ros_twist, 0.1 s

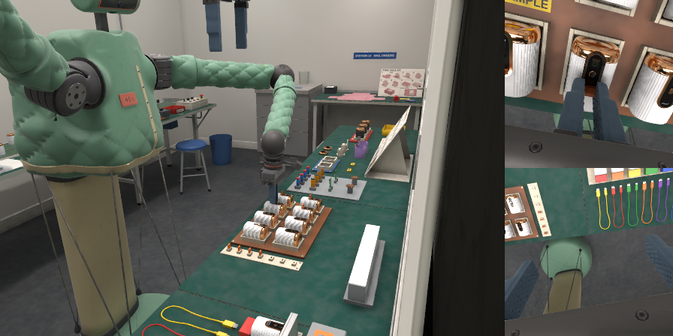R 677 -401 614, 0 0 -100, 0 -100 0, 110. L 603 111 74, 0 0 -100, -8 -100 0, 11. Camera 958 -1064 624, -33 89 -33, 94 34 -3

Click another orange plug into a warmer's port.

right_twist: {linear: {x: -0.007, y: 0.000, z: 0.003}, angular: {x: 0.00, y: 0.00, z: 0.00}}
right_gripper: {position: 0.110}
left_twist: {linear: {x: -0.005, y: 0.000, z: 0.003}, angular: {x: 0.00, y: 0.00, z: 0.00}}
left_gripper: {position: 0.000}
